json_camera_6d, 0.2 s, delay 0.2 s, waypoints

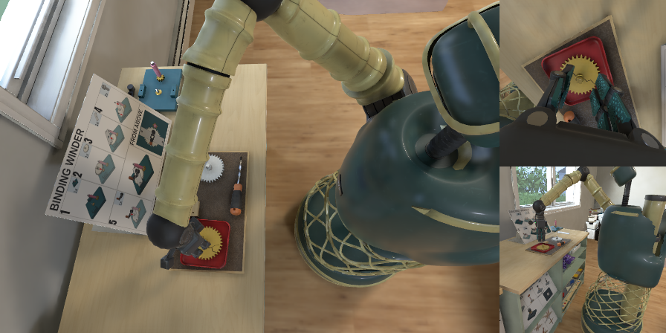R -152 212 816, 7 37 93, -71 -63 31, 40. Base. Camera 1668, -8 -37 -93
{"arm": {"position": [-0.152, 0.212, 0.816], "rotation": [-0.703, 0.679, -0.214, -0.708, -0.635, 0.310], "gripper": 0.040}, "base": [0.000, 0.000, 0.000]}

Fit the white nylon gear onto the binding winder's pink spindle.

{"arm": {"position": [-0.156, 0.183, 0.817], "rotation": [-0.699, 0.683, -0.212, -0.711, -0.635, 0.300], "gripper": 0.040}, "base": [0.000, 0.000, 0.000]}
